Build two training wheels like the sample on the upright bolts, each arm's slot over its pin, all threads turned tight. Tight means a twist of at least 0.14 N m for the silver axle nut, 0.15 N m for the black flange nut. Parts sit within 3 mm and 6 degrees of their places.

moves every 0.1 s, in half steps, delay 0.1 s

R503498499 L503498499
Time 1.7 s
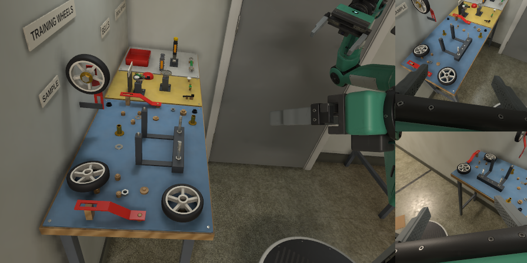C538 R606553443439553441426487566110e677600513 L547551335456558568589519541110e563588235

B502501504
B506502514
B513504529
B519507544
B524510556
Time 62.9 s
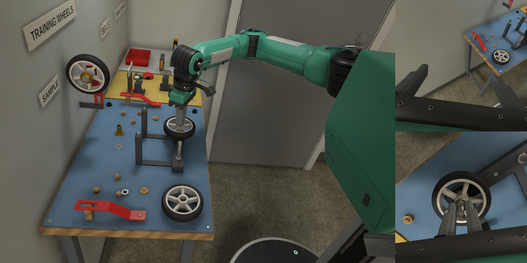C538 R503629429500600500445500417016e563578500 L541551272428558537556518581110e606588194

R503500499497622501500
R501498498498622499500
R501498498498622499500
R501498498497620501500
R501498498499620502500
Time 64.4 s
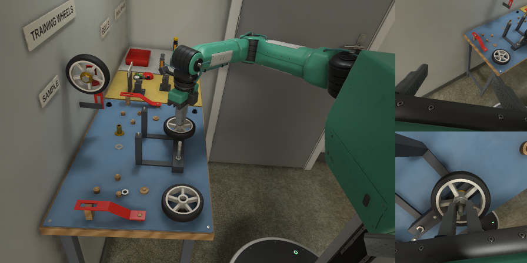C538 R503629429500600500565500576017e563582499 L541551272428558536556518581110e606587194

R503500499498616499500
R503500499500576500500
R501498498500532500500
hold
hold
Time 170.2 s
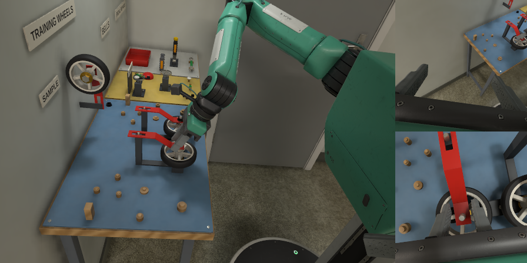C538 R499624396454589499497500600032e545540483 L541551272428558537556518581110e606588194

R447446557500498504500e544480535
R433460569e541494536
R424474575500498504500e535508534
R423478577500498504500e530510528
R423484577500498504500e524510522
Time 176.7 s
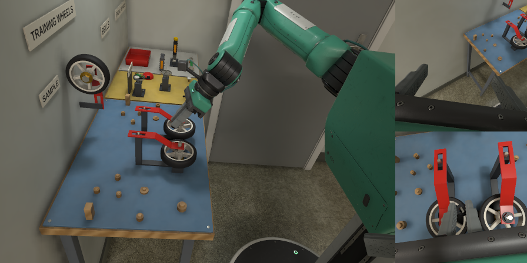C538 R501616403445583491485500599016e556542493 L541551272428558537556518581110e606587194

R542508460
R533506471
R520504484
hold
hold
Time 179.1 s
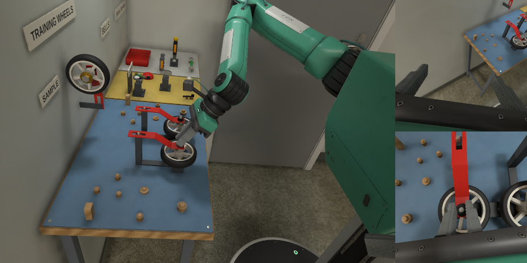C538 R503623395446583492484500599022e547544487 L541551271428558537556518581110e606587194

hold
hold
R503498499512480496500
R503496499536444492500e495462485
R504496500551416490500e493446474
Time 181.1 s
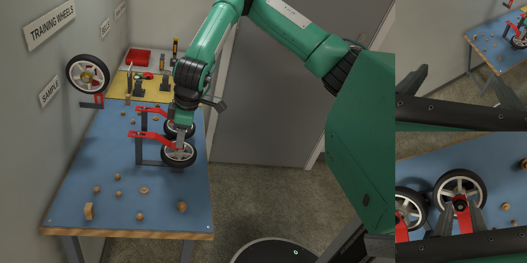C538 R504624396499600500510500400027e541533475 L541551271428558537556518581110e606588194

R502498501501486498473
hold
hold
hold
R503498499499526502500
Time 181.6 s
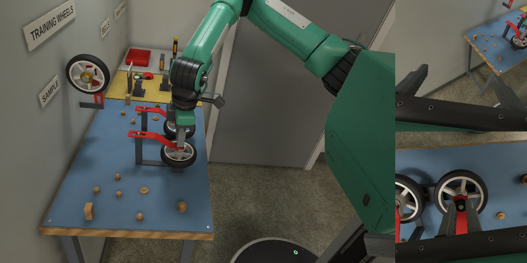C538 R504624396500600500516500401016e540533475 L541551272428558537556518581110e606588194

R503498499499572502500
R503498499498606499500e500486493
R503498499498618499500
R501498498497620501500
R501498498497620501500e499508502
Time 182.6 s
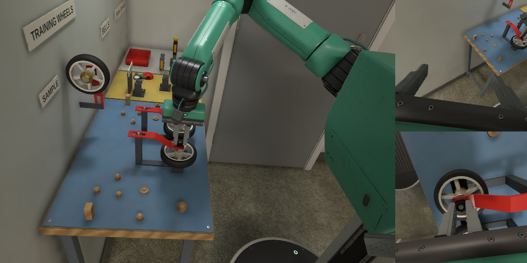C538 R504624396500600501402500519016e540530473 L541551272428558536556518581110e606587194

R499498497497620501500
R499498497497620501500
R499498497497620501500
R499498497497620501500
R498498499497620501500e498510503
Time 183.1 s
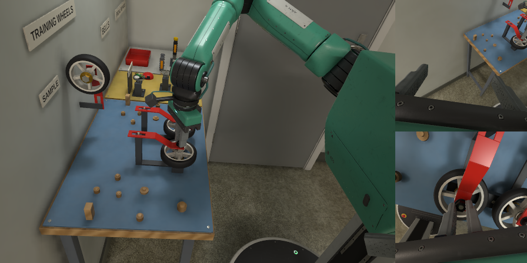C538 R504625396500600501470499595016e540530473 L541551272428558537556518581110e606588194

R498498499497620501500
R498498499497620501500
R498498499497622501500
R498498499499620502500
R498498499499620502500e498512503
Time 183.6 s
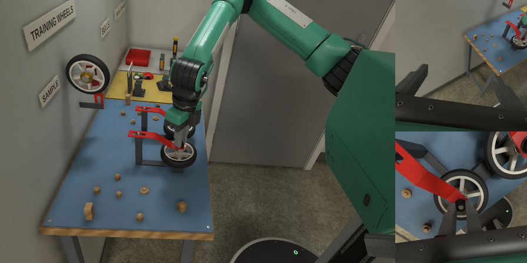C538 R504625396500600501569499572016e540530473 L541551272428558537556518581110e606588194

R497498501499620502500
R499498502497594501500
R499498502499550502500
hold
hold
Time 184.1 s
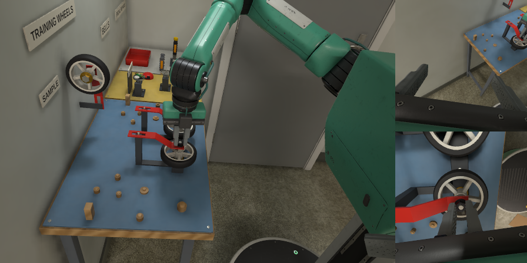C538 R504625396500600500599500516016e540531474 L541551271428558537556518581110e606588194

hold
R499498502499500502510
hold
hold
hold
R504498500500474500500
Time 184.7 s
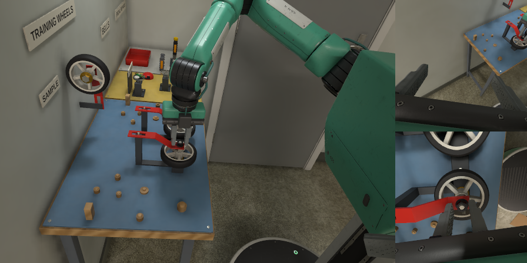C538 R504625396500600500599500516026e540531474 L541551272428558537556518581110e606588194

R504500500502428501500e497506498
R503500502502394501500
R502500501502380501500
R502498501502378501500e498514506
R502498501502378501500
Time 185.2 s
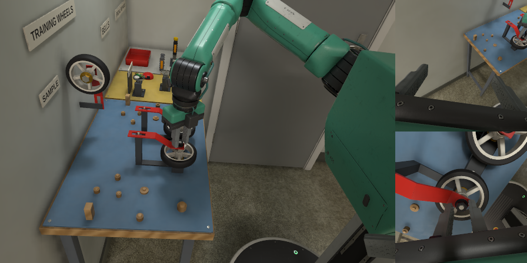C538 R504625396500600500560500580026e540534475 L541551272428558537556518581110e606588194

R502498501500380500500e500508504
R502500501500380500500
R501498503502380501500
R503498502502378501500e498514503
R503498502500378500500
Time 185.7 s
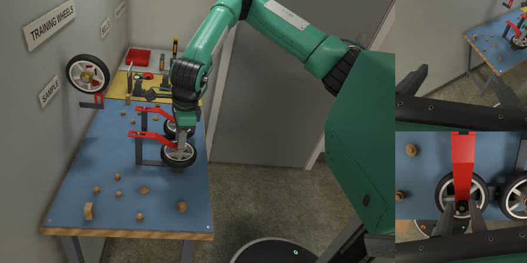C538 R504625396500600501457499590026e540537476 L541551272428558537556518581110e606588194

R502500501500380500500e500510504
R502500501499380502500
R502498501501378503500e499508502
R502498501502378501500
R502498501502380501500
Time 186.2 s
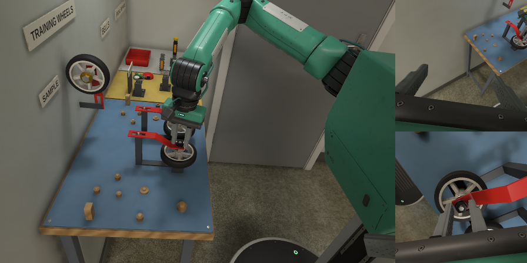C538 R504624396499600500400499503026e540540477 L541551272428558537556518581110e606588194

R502500501500380500500e499508502
R502498501500380500500
R502498501502378501500
R503500502502378501500e499508502
R502500501502378501500
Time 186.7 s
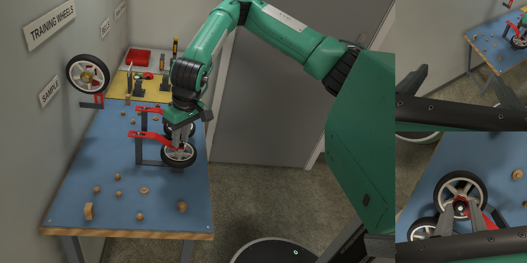C538 R504625396500600500451500413026e540543478 L541551272428558537556518581110e606588194

R502498501502380501500
R502498501500380500500e499506502
R503498502500380500500
R502498501502404501500
R502500501502452501500
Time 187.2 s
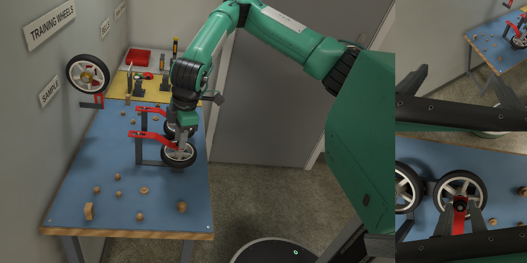C538 R504624396500600500553500415026e540544479 L541551272428558537556518581110e606588194

R502498501500486500474
hold
hold
hold
R502498501500526500500
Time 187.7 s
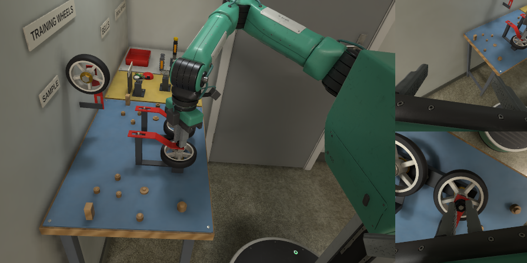C538 R504625396500600500563500423016e540545479 L541551272428558537556518581110e606588194

R502498501498574499500e499492497
R503498499498608499500
R503498499498620499500
R503498499498620499500e499494497
R503498499498622499500
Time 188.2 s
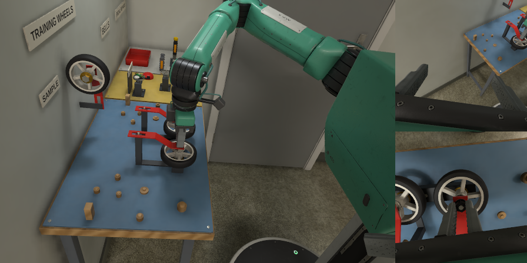C538 R504625396500600501492500400016e540543478 L541551272428558537556518581110e606588194

R503498499497622501500e501490498
R503498499497620501500
R503498499497620501500
R503498499497622501500e499492494
R501498498497622501500
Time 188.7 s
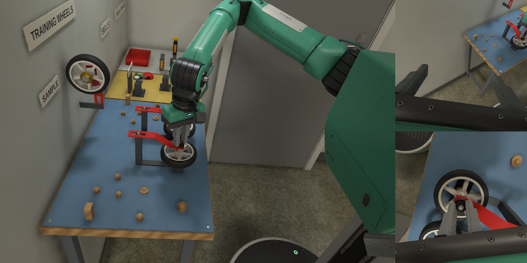C538 R504625396500600501408500461016e540541477 L541551272428558537556518581110e606588194

R501498498497622501500
R501498498497620501500e499492494
R501498498497620501500
R501498498497622501500
R501498498497622501500e499490494
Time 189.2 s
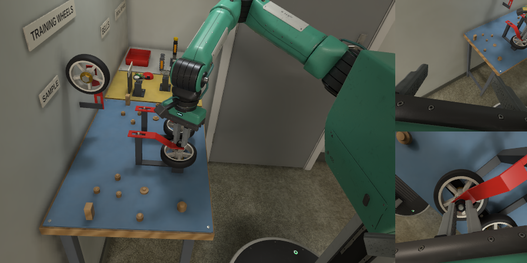C538 R504625396500600501423499564016e540538477 L541551272428558537556518581110e606588194

R501498498497622501500
R499498497497622501500
R499498497497620501500e498490492
R498498499497620501500
R500498500497622501500
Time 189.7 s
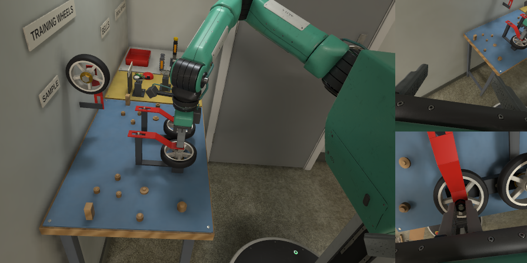C538 R504625396500600501521499598016e540535475 L541551272428558536556518581110e606588194

R500498500497622501500e500488496
R500498500497622501500
R500498500497622501500
R500498500499596502500e500488493
R500498500499548502500
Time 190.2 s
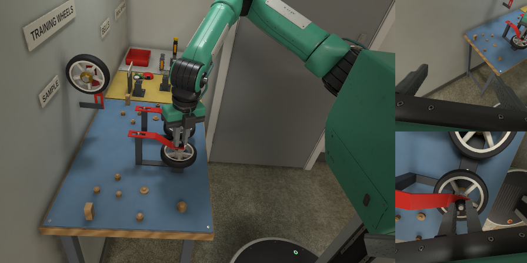C538 R504625396500600500596499527016e540532474 L541551272428558537556518581110e606588194

hold
hold
R500498500499500502510
hold
hold
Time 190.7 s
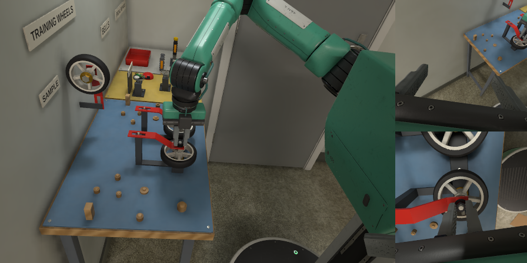C538 R504625396500600500599500515026e540531473 L541551272428558537556518581110e606588194

hold
R503500502500492500500
R503500502500452500500
R503498502500406500500e500512504
R503498502502384501500
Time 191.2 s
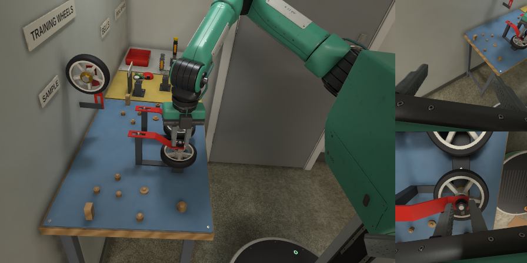C538 R504625396500600500593500537026e540533474 L541551271428558537556518581110e606588194

R502498501502380501500
R502498501502378501500e497514505
R501500503500378500500
R502500501500378500500e500510507
R503500502499380502500
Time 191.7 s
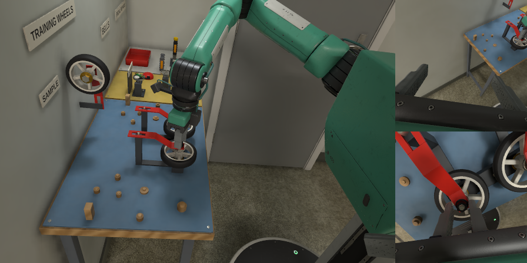C538 R504625396500600500510500599026e540536476 L541551271428558537556518581110e606588194

R502498501501378503500e499508502
R502498501502380501500
R502498501502378501500
R501500503500378500500e500512504
R501498503500378500500
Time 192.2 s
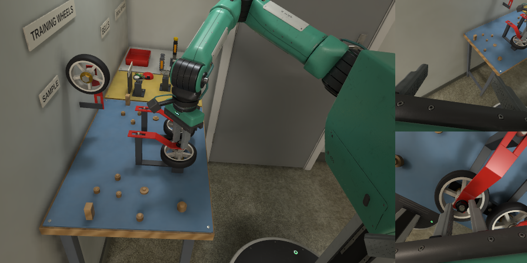C538 R504625396500600500416500555026e540539477 L541551271428558537556518581110e606588194

R503498502502380501500
R504500500502380501500e499508502
R502500501500378500500
R500498500500378500500e499506502
R502498501500380500500
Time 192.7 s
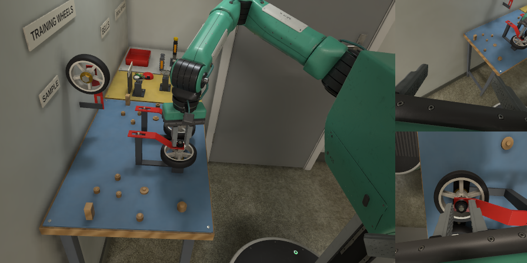C538 R504625396500600500413500451026e540542478 L541551271428558537556518581110e606587194

R502498501502380501500
R503500502502378501500e499508502
R502498501502378501500
R502498501500378500500e498502499
R502498501500380500500
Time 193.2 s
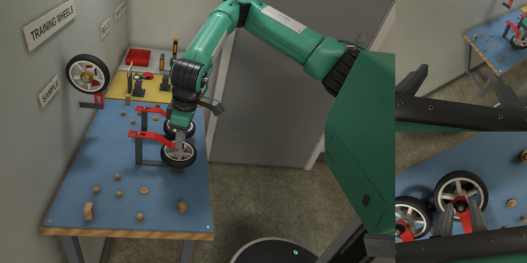C538 R504625396500600500503500400026e540543478 L541551272428558537556518581110e606587194

R501500503502388501500
R503500502502426501500
R502498501500472500474
hold
R502498501
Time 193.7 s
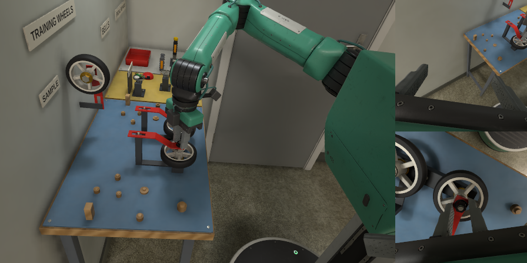C538 R504625396500600500563500422016e540545479 L541551272428558537556518581110e606588194

hold
R502498501500508500500
R502498501500548500500e500494500
R502498501497592501500
R503498499497616501500e499492494
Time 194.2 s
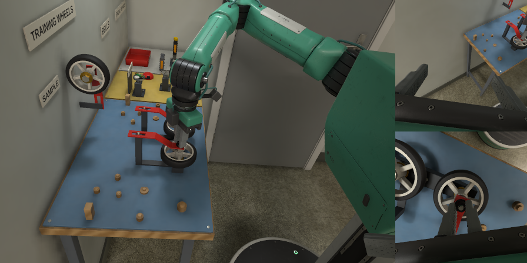C538 R504625396500600501544501410016e540544479 L541551272428558537556518581110e606588194

R503498499498620499500
R503498499498620499500
R503498499498622499500e499492497
R503498499497622501500
R503498499497622501500
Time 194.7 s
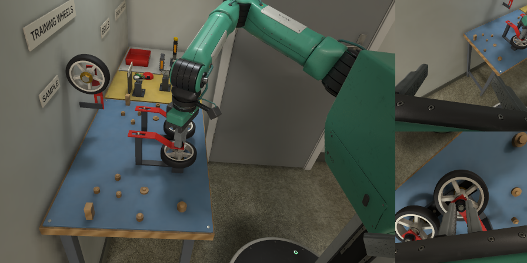C538 R504625396500600501441501420016e540542478 L541551272428558537556518581110e606588194

R503498499497620501500e499492494
R503498499497620501500
R503498499497620501500
R501498498497620501500e499492497
R501498498497622501500
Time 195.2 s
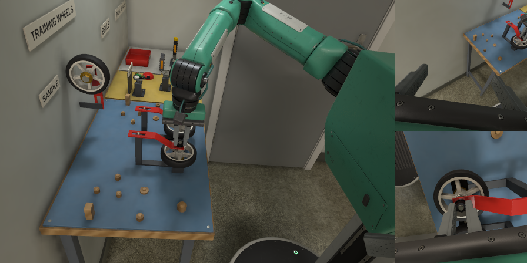C538 R504625396500600501401500515016e540540477 L541551272428558537556518581110e606588194

R501498498497622501500e499490494
R501498498497622501500
R501498498497620501500e500490496
R501498498497620501500
R501498498497622501500
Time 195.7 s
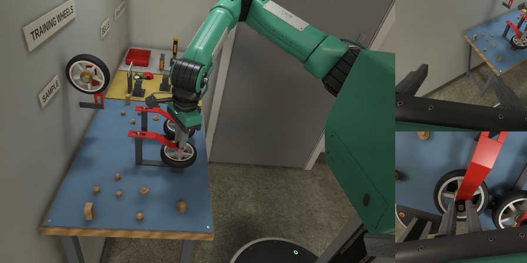C538 R504625396500600501467499594016e540537476 L541551272428558536556518581110e606588194

R500498500497622501500e500486496
R500498500497622501500
R500498500497622501500
R500498500497620501500e500490496
R500498500497620501500
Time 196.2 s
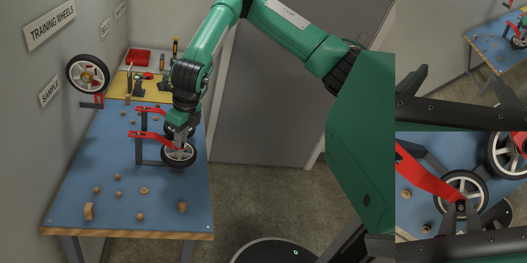C538 R504625396500600501569500572016e540534474 L541551272428558537556518581110e606588194

R500498500497614501500
R500498500498574499500
hold
hold
R502498501499500502500
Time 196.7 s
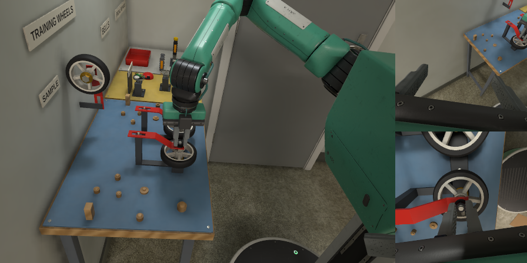C538 R504625396500600500599500516016e540533474 L541551272428558537556518581110e606588194

hold
hold
R502498501500500500510
hold
hold
hold
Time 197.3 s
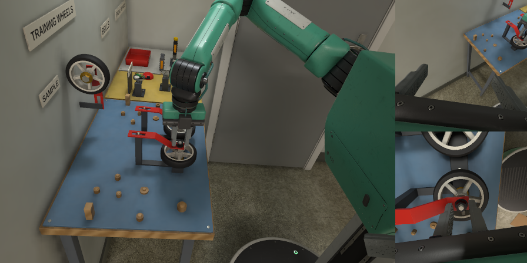C538 R504625396500600500599500515026e540533474 L541551271428558537556518581110e606588194

R502498501499492502500e499496497
R502498501500450500500e498500499
R502500501502406501500
R502500501502384501500
R502498501500380500500e498514506
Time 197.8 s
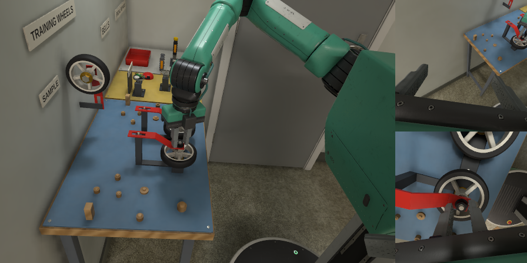C538 R504625396500600501576500565026e540534475 L541551271428558537556518581110e606588194

R503498502500380500500
R503500502502380501500e498514503
R502500501501378503500e500512504
R502498501500378500500
R502498501500378500500e500510504
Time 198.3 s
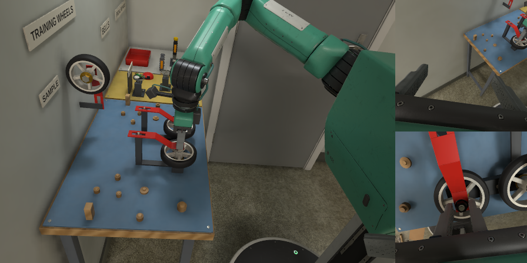C538 R504625396500600500477500597026e540537476 L541551271428558537556518581110e606588194

R502498501500380500500
R501498503501380503500
R501500503501380503500e499510502
R502500501502378501500
R503498499500378500500
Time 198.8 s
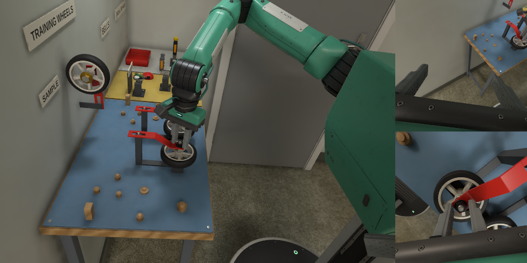C538 R504625396499600500403499525026e540540477 L541551272428558537556518581110e606588194

R502498501500380500500e499508502
R502498504502380501500
R503498502502378501500
R502500501502378501500e497510501
R502500501500378500500
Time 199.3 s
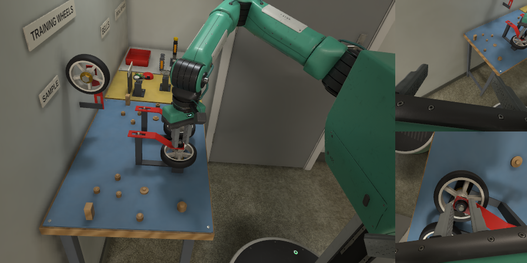C538 R504625396500600500433500426026e540542478 L541551272428558537556518581110e606588194

R502498501500380500500e498504499
R502498501502380501500
R502498501502378501500
R502498501502378501500e499508502
R502500501500388500500
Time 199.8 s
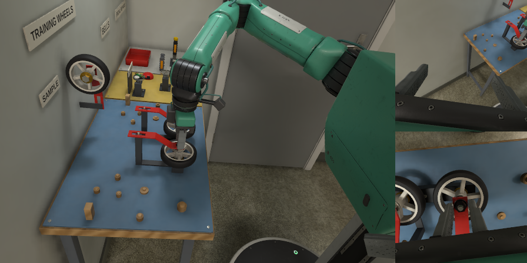C538 R504625396500600500535500406026e540544479 L541551272428558537556518581110e606588194

R502498501500428500500
R503500502500472500474
R502498501
hold
R502498501500500500500
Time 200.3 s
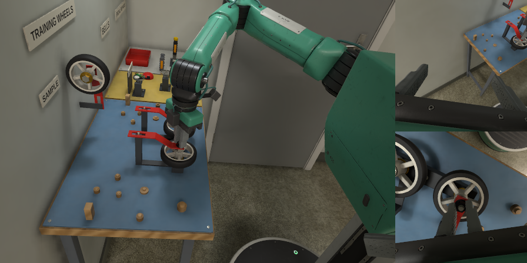C538 R504625396500600500563500422016e540545479 L541551272428558537556518581110e606588194

R502498501500508500500
R502498501500546500500e497492493
R502498501500588500500
R502498501498610499500
R502498501498614499500e499494497
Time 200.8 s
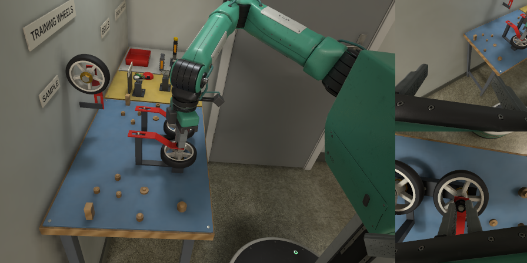C538 R504625396500600500516500401016e540544478 L541551272428558537556518581110e606588194

R503498499498616499500
R503498499498616499500
R503498499497614501500e499492494
R503498499497614501500
R503498499497616501500
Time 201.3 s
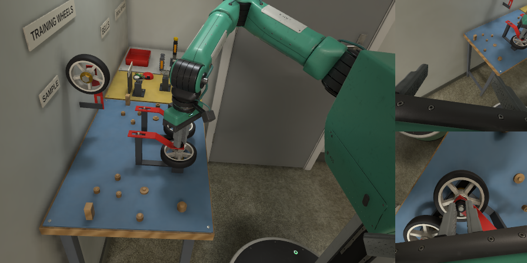C538 R504625396500600501423500436016e540542478 L541551272428558537556518581110e606588194

R503498499497614501500e499494497
R503498499497614501500
R503498499498614499500
R503498499498616499500e499492494
R503498499497616501500
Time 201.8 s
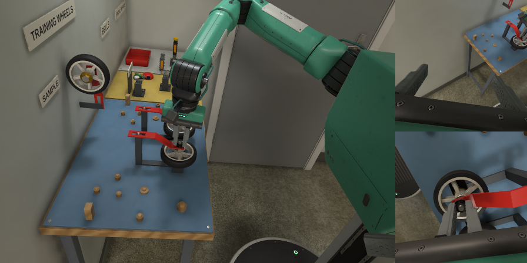C538 R504625396500600501406500533016e540540477 L541551272428558537556518581110e606588194

R503498499497616501500
R503498499498614499500e497494493
R501498498498614499500
R501498498498614499500e499488494
R500498500497616501500
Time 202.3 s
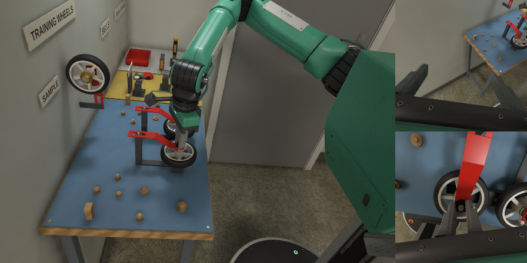C538 R504625396500600501480499598016e540537476 L541551272428558537556518581110e606588194

R500498500497616501500
R502498501497616501500e500490496
R503498499498610499500
R503498499500572500500
R500498500500530500500
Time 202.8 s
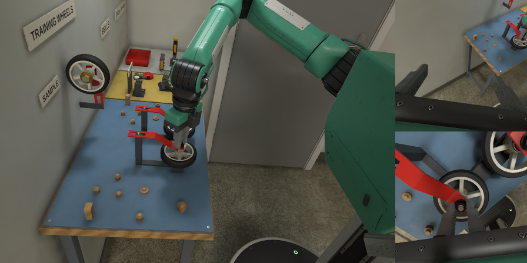C538 R504625396500600500564500577019e540535475 L541551272428558536556518581110e606588194

hold
hold
R500498500499502502510
R500498500499502502507
R502498501500500500500
